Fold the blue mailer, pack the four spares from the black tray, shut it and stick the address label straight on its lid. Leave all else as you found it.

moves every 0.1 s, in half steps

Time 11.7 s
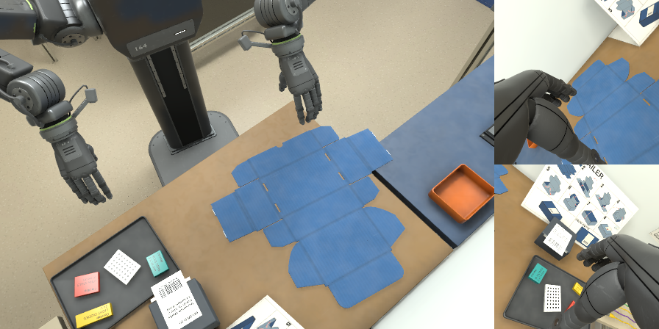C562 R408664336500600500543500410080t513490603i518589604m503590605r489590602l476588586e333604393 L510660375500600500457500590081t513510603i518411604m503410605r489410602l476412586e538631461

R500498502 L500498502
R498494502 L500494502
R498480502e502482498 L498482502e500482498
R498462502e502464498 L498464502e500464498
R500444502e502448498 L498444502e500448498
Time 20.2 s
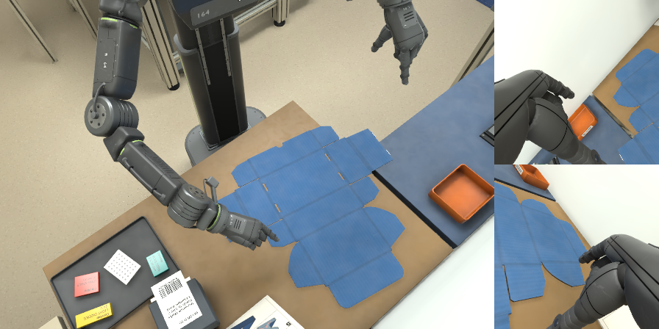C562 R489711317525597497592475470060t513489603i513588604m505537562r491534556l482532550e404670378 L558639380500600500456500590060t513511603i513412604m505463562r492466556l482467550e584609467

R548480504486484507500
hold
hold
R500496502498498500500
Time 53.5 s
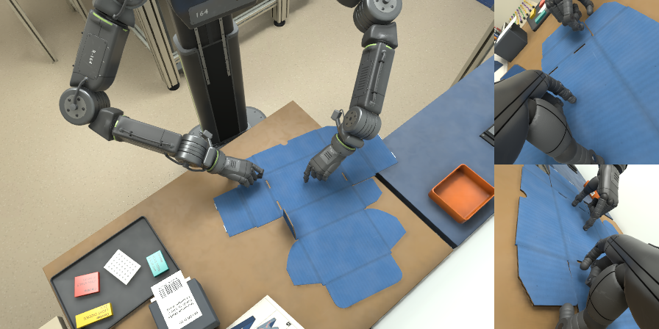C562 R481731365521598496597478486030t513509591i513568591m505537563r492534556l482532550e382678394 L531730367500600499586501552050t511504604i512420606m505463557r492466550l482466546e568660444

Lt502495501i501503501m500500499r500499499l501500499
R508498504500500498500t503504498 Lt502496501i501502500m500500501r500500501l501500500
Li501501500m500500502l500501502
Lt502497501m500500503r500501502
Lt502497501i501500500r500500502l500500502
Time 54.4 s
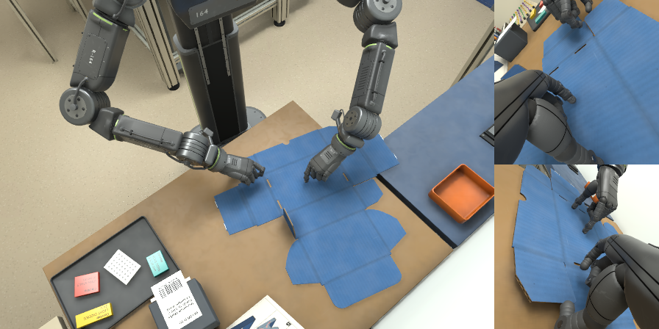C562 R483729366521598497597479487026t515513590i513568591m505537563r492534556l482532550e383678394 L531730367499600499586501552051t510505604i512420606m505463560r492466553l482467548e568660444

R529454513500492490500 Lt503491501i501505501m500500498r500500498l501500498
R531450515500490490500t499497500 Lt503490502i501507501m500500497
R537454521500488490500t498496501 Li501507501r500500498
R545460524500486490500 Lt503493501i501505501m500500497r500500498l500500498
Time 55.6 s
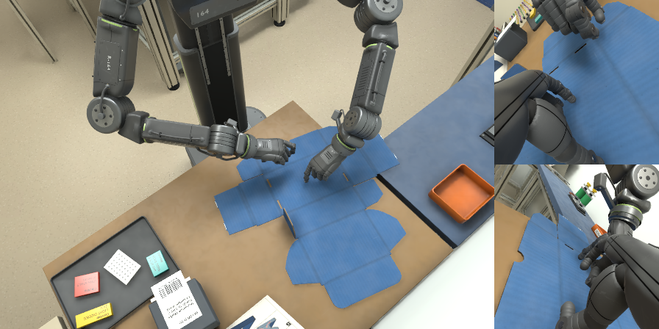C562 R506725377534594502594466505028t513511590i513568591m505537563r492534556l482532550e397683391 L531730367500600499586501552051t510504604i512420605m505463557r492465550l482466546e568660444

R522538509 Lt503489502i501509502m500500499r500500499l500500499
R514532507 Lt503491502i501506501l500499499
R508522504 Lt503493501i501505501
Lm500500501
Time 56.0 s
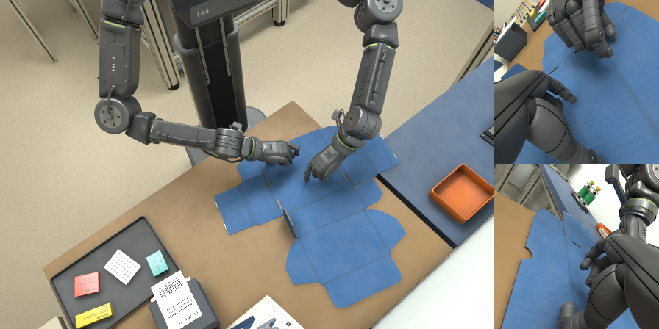C562 R508729378534594502594466506028t513511590i513568591m505537563r492534556l482532550e401686392 L531730367500600499586501552050t510504604i512420606m505463555r492465549l482466545e568660444

Lt503489501i501509501m500499500
Lt503490502i501508501m500499499
Lt503492502i501506501
Lt503494502i501504501m500501500
Li501503501m500501502r500500501l501501501
Lt503491501i501506501
Lt502487501i501511501m500499500
Lt502480501i501517501m500499498r499499499l500499499
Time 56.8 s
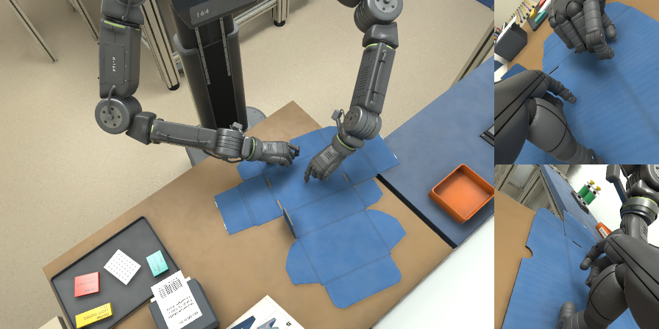C562 R508730378534594502594466505028t513511590i513568591m505537563r492534556l482532550e401686393 L531730367500600499586501552050t510504604i512420606m505463556r492465550l482466545e568660444

R492488498 L498512504t503480501r499499498
R482464493 L498502506t503484501i501514501m500500498l500499498
R457448482 L499492516t502490501i501509501m500500498r500499498
R429444471 L499484536502502500500t502497501i501503501
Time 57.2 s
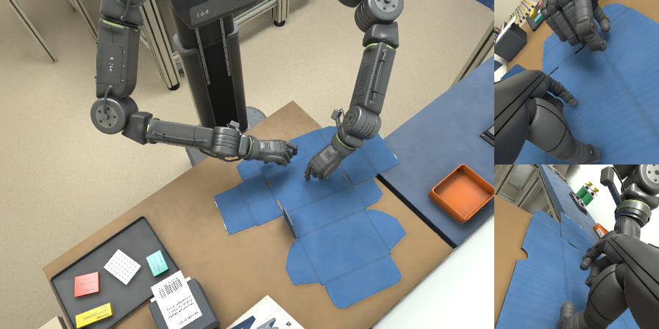C562 R506726377534594502594466505028t513511590i513568591m505537563r492534556l482532550e398684392 L531730367500600500586500552036t511493605i512427606m505462554r491464548l482465544e568659444

R406456464500504504500e419444487 L499482564500506500500t501503500i501498500m500500501
R396474460500512510500 L496482590500508500500t501510499i501490499m500501506r500502505l500501504
R400492460503522518500 L494492604500510500500t500509499e549480566
R423504467503524520500 L496502592i500494499m500500505
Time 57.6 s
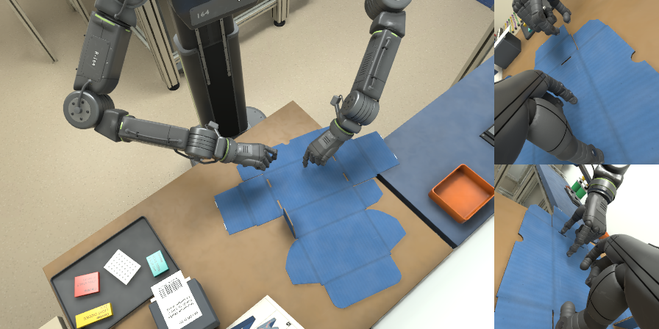C562 R490720370530595500595470500028t513511590i513568591m505537563r492534556l482532550e385676391 L530727379501600499587500549046t513500605i513420606m505463558r491465551l482466546e576656453

R455506480 L496504558502506502500m500500505
R482504491500510508500 L499504528r500500502l500500501
Ll500500501
Ll500500501
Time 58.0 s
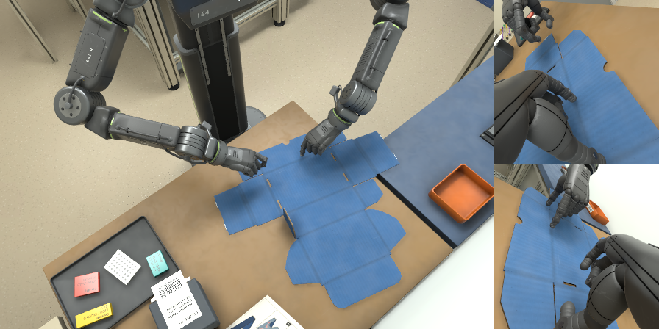C562 R484721367524597499597476492028t513511590i513568591m505537563r492534556l482532550e381674391 L530728386500600500589500546050t512503605i513419606m505463562r491466554l482466548e578656458

L498498502500500500500r500500502l500500501
hold
hold
R480522493500510508500 L499510514500502500500l501500501
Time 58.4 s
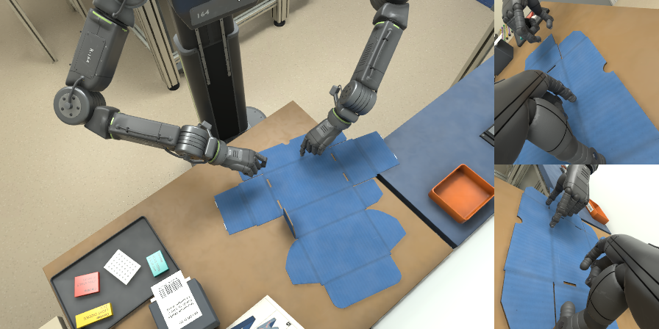C562 R484721367523597499597477492028t513511590i513568591m505537563r492534556l482532550e381674391 L530728386500600500589500546050t512503605i513419606m505463563r491466555l481466549e579655458

R463546485501520516500 L499522526
R465562487501520516500 L499530526
R482560495 L499528518l500501501
R494542500 L498524510
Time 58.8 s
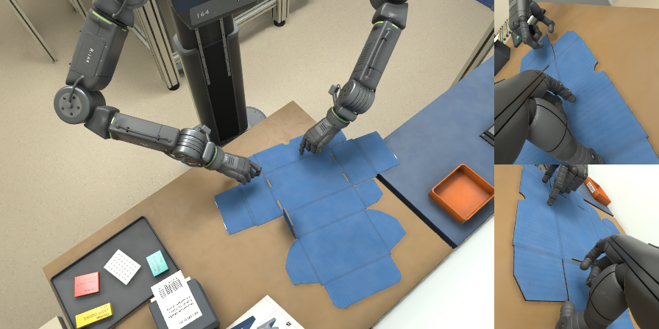C562 R479729365516599498597484483028t513511590i513568591m505537563r492534556l482532550e381675393 L530730389500600500589500546050t510503605i512418605m505463563r491466556l482467550e579656459

L500524508t503500500
R502508500
Lt504499500i502500500
Lt505499500i503500500
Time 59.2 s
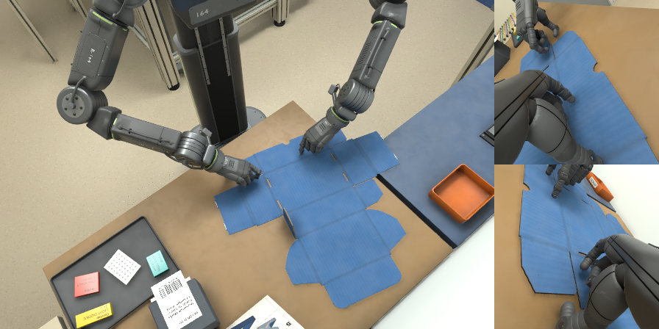C562 R479732365516599497597484482028t513511590i513568591m505537563r492534556l482532550e381677394 L530730389500600499589500546050t510503604i511418605m505463563r491466556l482467550e579657459

R502500500
R504502500500500502500 Lt506499501
R508506502500500504500 L500526508t506499501i503501501
R512508504500500506500
R518506505500500506500 L500526508t507499501i503501501
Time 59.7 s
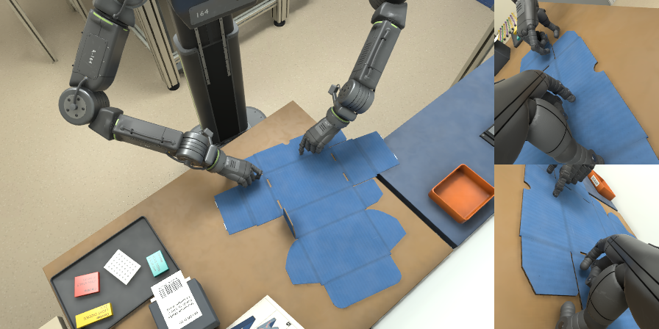C562 R480733366514599497597486482028t513511590i513568591m505537563r492534556l482532550e383677394 L530730389500600499589500546050t511504604i512418605m505463563r491466556l482467550e579657459

R520504507
R520502507
R516502505 Lt507498500
R512500506500500498500t501499500 Lt507498500i503501500
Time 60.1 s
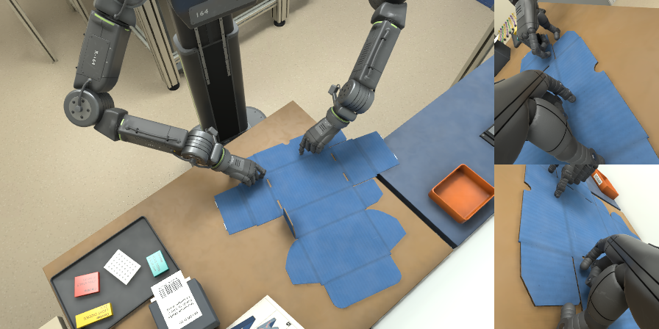C562 R482733366512599497598488482030t512510591i513568591m505537563r492534556l482532550e385679393 L530730389500600499589500546050t511504604i512419605m505463563r491466556l482467550e579657459

R510498506500500494500 Lt508498500
R508494504500500490500t502501500
R506490504500500490500t503502500 Lt508497501i503500501
R508482504500500490500 Lt508496501
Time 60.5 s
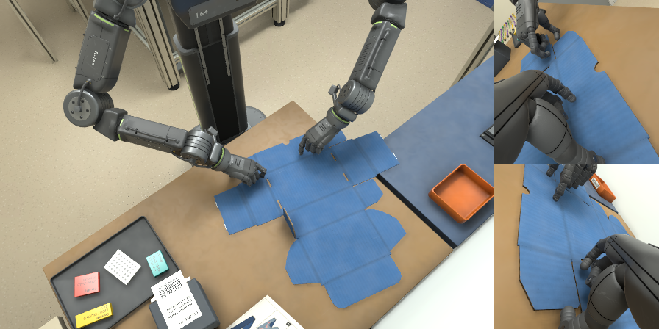C562 R483732366516599497597484483031t511508591i513568591m505537563r492534556l482532550e384679394 L530730388500600499589501546051t512505604i513419605m505463563r491466556l482467550e579657459

R510476506498500492500t504504499 Li503500501
R512470506498500490500
R516466507498500490500t504505498 Lt508496501
R522464509500502490500 Lt509495501
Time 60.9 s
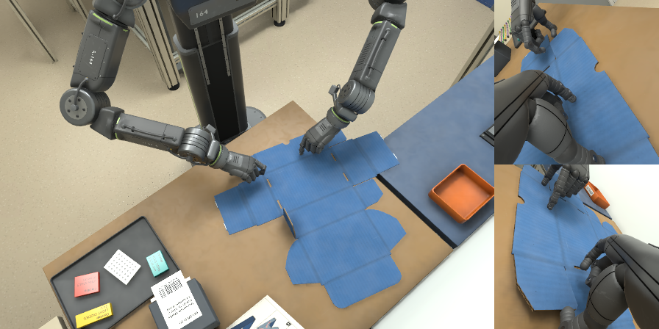C562 R483728367520598496596480483032t511508592i513568591m505537563r492534556l482532550e383678394 L530730388500600499589501546051t512504604i513419606m505463563r491466556l482467550e579657459

R526464511500502490500t505506497
R533466513500502490500t506507497
R531474513t506507497
Lt509494501
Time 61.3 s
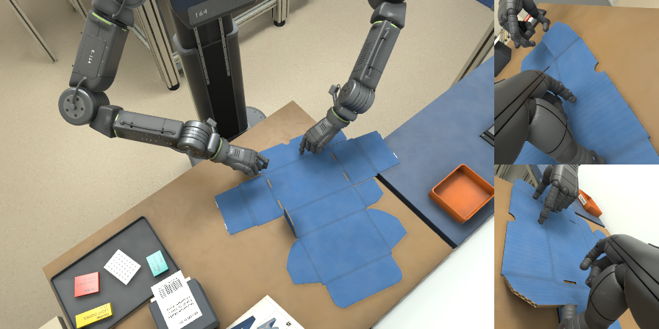C562 R486722368524597495595476483028t511511590i513568591m505537563r492534556l482532550e383677393 L530730389499600499589501546051t512505604i512419606m505463563r491466556l482467550e579657460

R518500507t506504498
Lt510493502i504499500
Rt504499499
Rt503497500
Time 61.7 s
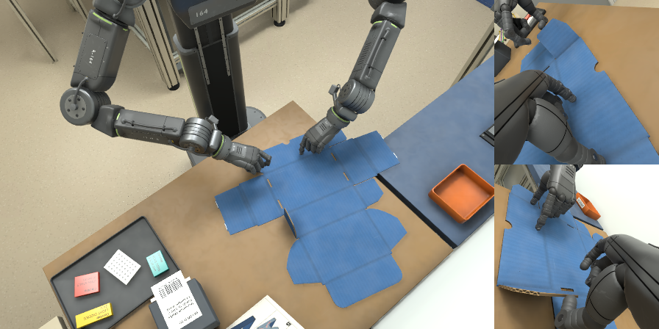C562 R487720369525597496595475483023t515517588i513568591m505537563r492534556l482532550e384678393 L530730389500600499589501546050t512504605i513419605m505463563r491466556l482467550e579657459

Rt502495501
R510510504t502494501 Lt509493501i503499500
R518506507498502498500t501493501
R526500511498502496500t501494501
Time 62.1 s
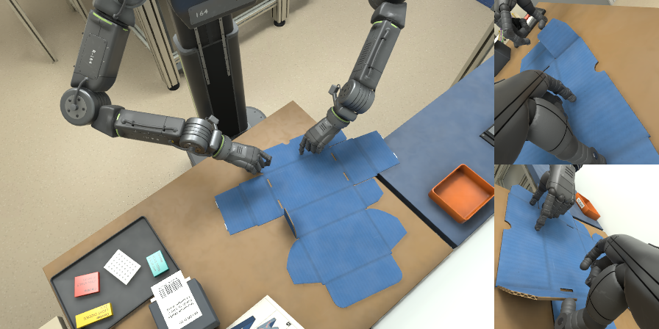C562 R488720368525597496595475483026t514513590i513568591m505537563r492534556l482532550e384678393 L530730389500600499589500546050t512504605i513419605m505463563r491466556l482467550e579657459

R537496517498502494500t502495501
R545498518500502492500 Lt509492500
R553504524500504492500t503497500
R559514526500504490500
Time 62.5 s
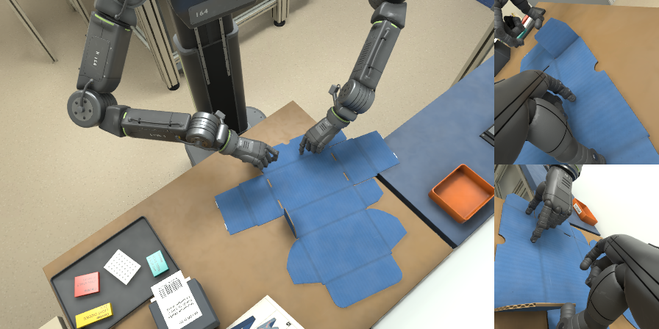C562 R493717371527596495594472482029t513511590i513568591m505537563r492534556l482532550e388680393 L530730389500600499589500546051t512504604i513418605m505463563r491466556l482467550e579657459

R561526526498504490500t503497500 Lt509492501
R557536524498502490500
R551542520498502490500 Li503501501
R545534520t500498500 Lt508493501
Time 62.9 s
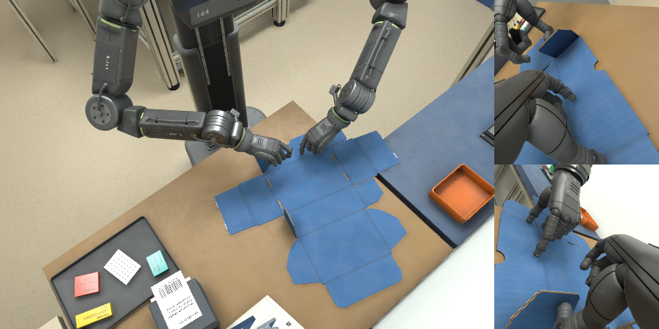C562 R503721374531595494593468481031t515508591i513568591m505537563r492534556l482532550e395687396 L530730389500600499589500546050t513503604i514417605m505463563r491466556l482467550e579657459

R539538518t499499500
R531538515t499500499 Lt507493502i502502501
R522538509500502498500t499501499 Lt506493502
R514530505t499502499 Li501502501
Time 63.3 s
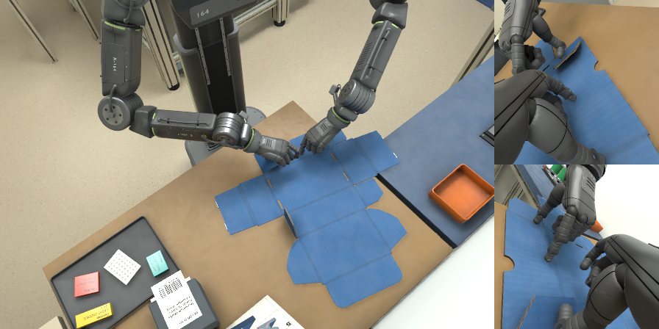C562 R508727377533594493592466481031t514508591i513568591m505537563r492534556l482532550e400691399 L530730389500600499589500546050t513503605i513418606m505463563r491466556l482467550e579657459

R508520504
Rt499501499
Lt506493501i502501500
hold
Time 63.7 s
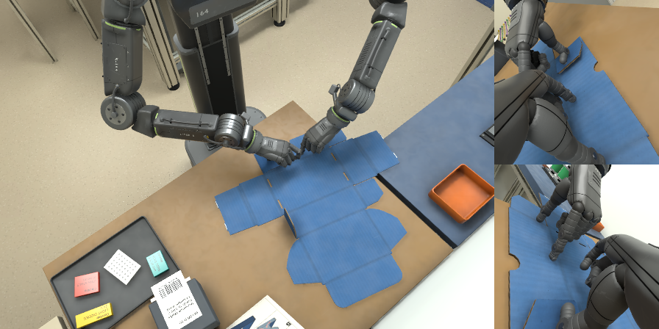C562 R509729377533594493592466480029t512510591i513568591m505537563r492534556l482532550e401692400 L530730389500600499589500546050t512503605i512418606m505463563r491466556l482467550e579657459

R502506498
Lt506492501i502501500
Rt501500500
Li503502500
Lt506492501
Rt500499500i499501500
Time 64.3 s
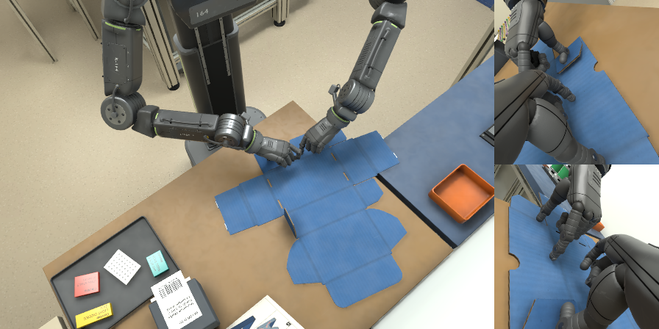C562 R509729377533594493592466480029t513510591i513568591m505537563r492534556l482532550e401692400 L530730389500600499589500546050t512503604i512418605m505463563r491466556l482467550e579657459

R498486498t502494505i499507506
R494460494t502491508i500507507
R481432483t502490507i500506506 Lt505491501
R467412469t499493504 Li502503501
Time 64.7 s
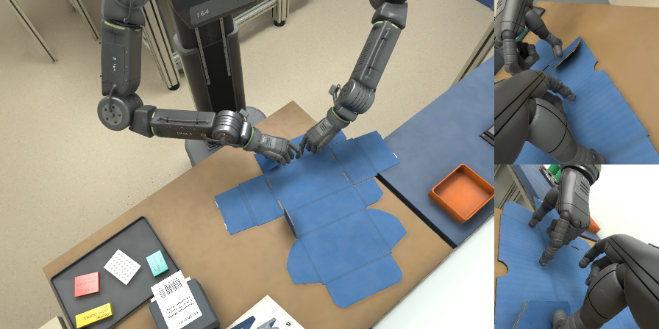C562 R508722376533594493592466480042t515502598i513575598m505537563r492534556l482532550e400691399 L530730389500600500589500546050t512503604i513417604m505463563r491466556l482467550e579657459

R462408452500498504500t498495502
R465410431500494510500t498500500 Lt504491501i502504502
R489426418503488520500t499503499
R517444415503482528500
